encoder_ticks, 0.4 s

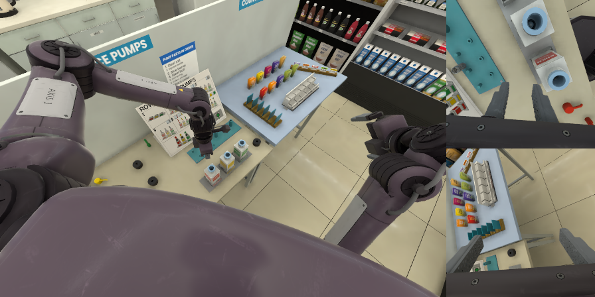R joints 6 -2 9 135 18 -102 23, 493 -290 1192, 64 0 -77, -58 -65 -49, 110. L joints 90 43 -119 106 -62 -8 90, 419 194 954, 0 0 -100, -87 -49 0, 33. Torso joints 886. Base. Camera 118 21 1580, 48 16 -87, 31 -95 0
2120,2027,2149,3581,2250,893,2314,110,3068,2539,693,3250,1347,1958,3071,33,886,0,0,2048

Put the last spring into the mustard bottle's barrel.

2120,2027,2149,3582,2250,892,2314,110,3002,2516,706,3013,1394,2024,3043,33,886,0,0,2048
